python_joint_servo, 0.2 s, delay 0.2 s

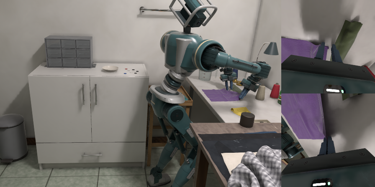R joints 76 24 -94 71 104 -88 -27, 451 -105 790, -42 13 -90, 86 -27 -44, 2. L joints 80 29 -102 89 -109 64 -42, 521 104 778, 21 -7 -97, 93 -29 22, 23. Torso joints 347. Base. Camera -842 -1400 1416, 36 87 -35, 93 -37 4
right.servo_j([1.327, 0.421, -1.648, 1.247, 1.822, -1.533, -0.468])
right.gripper.move(0.002)
left.servo_j([1.396, 0.506, -1.776, 1.550, -1.894, 1.122, -0.732])
left.gripper.move(0.023)
torso.move(0.347)
base.move(0.000, 0.000, 0.000)

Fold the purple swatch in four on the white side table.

right.servo_j([1.327, 0.420, -1.648, 1.244, 1.822, -1.535, -0.469])
right.gripper.move(0.000)
left.servo_j([1.396, 0.496, -1.775, 1.533, -1.862, 1.145, -0.751])
